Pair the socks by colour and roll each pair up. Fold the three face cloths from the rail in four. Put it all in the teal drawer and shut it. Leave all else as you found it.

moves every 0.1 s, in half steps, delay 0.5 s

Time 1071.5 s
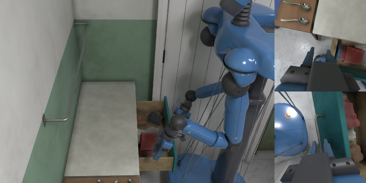C538 R570834581461584463410457499026e665750609 L529789490459591492495506600041e625771497

hold
hold
R500500500500500500493
hold
R503502501499500498496
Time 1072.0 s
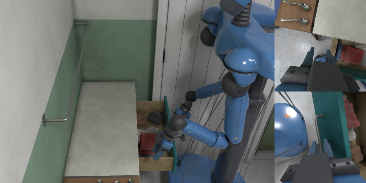C538 R570834581460584463410457498026e665750611 L530789490459591492495506600041e625771497

hold
R503502501499502498496
hold
hold
R496502502501502502500
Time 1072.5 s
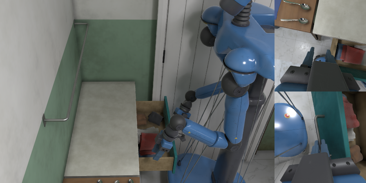C538 R569834581460584463410457498010e665750611 L529789490459591492495506600041e625771497

R492502501502504506500
R484502502504504509500
R477502501505506511500
R468502502506506510500
R466502501505506511500
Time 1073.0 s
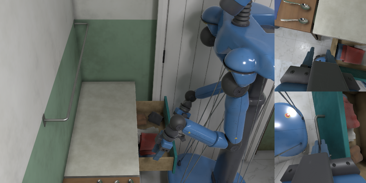C538 R569834581461584463410457497010e665750610 L529789490459591492495506600041e625771497

R464502502505506511500
R464502502505506511500
R460502502503504512500
R460502502501504513500
R459502500501504513500
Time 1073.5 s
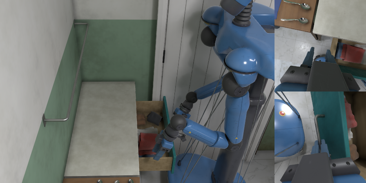C538 R567834581455583466413451497010e663750620 L530788490459591492495506600041e625771497

R457502500499502513500
R454502499499502513500
R455502501500502515500
R454502499500502515500
R454502499499502513500
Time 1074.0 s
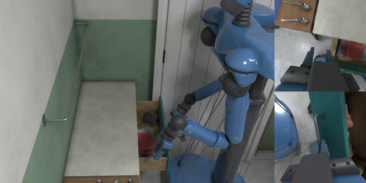C538 R560834581447579469418443497010e659753623 L530788490459591492495506600041e625771497

R452502500498502512500
R452502500500502511500
R452502500500502511500
R452502500500502511500
R452500500500502511500
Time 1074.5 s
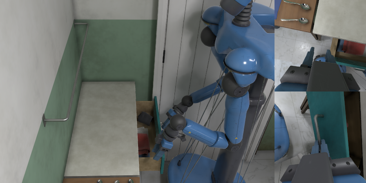C538 R551834581438572469425434498010e656756619 L530788490459591492495506600041e625771497

R451500501500502511500
R450500499500502511500
R450500499500502511500
R452500500500502511500
R452500500500502511500
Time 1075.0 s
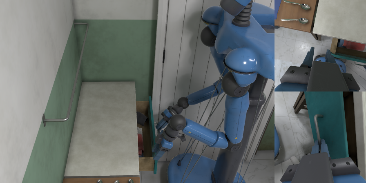C538 R541834581432566469431428498010e651759614 L530788490459591492495506600041e625771497

R452500500499502509500
R452500500499502509500
R454498499500502511500
R454498499500502511500
R454498499500502511500
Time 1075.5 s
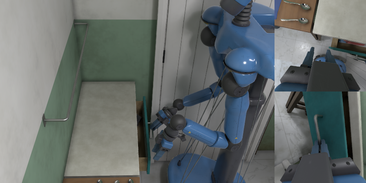C538 R531834580427560469437422498010e645763612 L530788490459591492495506600041e625771497

R454498499499502509500
R457498500499502509500
R459498500499502509500
R459498500499502509500
R461498501499502509500
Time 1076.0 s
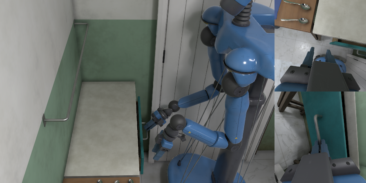C538 R521833580422555469443418498010e639766609 L530788490459591492495506600041e625771497

R463498500499502509500
R463498500
R465498499500502504500
R468498500500502504500
R470498500500502504500
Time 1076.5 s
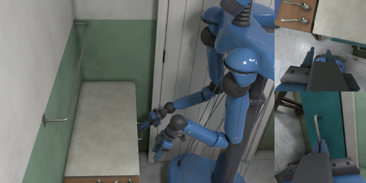C538 R513833580419549469448414498010e632768608 L530788490459591492495506600041e625771497

R472498501500502504500
R474498500
R477498501
hold
R481498501
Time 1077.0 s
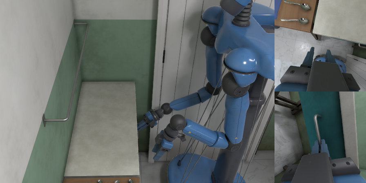C538 R507833580417546469452413499010e627770607 L530788490459591492495506600041e625771497

hold
hold
hold
hold
R485498500499502503510
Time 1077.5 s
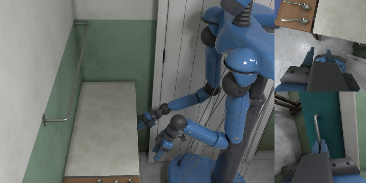C538 R505833580417546468452412498010e624770607 L530788490459591492495506600041e625771497

R487498501499502503514
R489498500
R494498500500502500521
R496498500
R503498501
R512494504
R520490507
R524486512
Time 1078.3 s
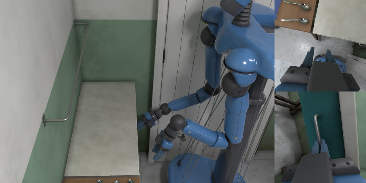C538 R505833580417545469453412499014e624770607 L530789490459591492495506600041e625771497

R528482515
R529482514
R531482511500500500503
R534484510
R535484507500500500506
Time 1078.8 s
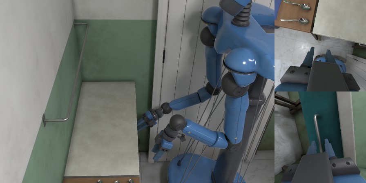C538 R507832581416545469453412499031e627770607 L529789490459591492495506600041e625771497

R536486503
R538486502499500498508
R541488500500502496500
R545488499501502493510
R547488498501502491500
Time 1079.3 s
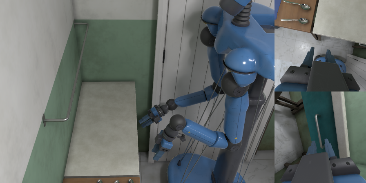C538 R516827584417546469452412499032e636767606 L529789490459591492495506600041e625771497

R546488501501502491510
R541490500501502491500
R539492499501502491505
R534492499501502493500
R526494500501500493500
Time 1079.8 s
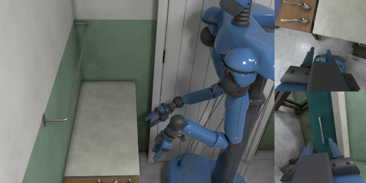C538 R527824585418549470449414499055e647762607 L529789490459591492495506600041e625771497

R513496499
hold
hold
R500500500
hold
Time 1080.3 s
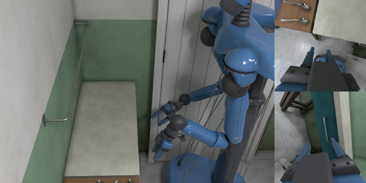C538 R538821585422556472442418499070e656757612 L530789490459591492495506600041e625771497

hold
hold
hold
hold
hold
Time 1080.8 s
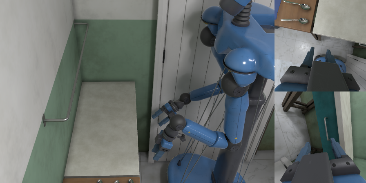C538 R539821585423557472441419499070e657756613 L529789490459591492495506600041e625771497

hold
hold
hold
hold
hold
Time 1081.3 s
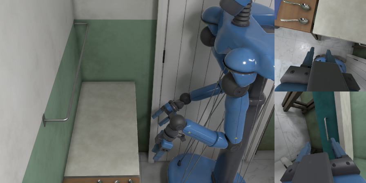C538 R539821585423557472441419499070e657756613 L530789490459591492495506600041e625771497

done
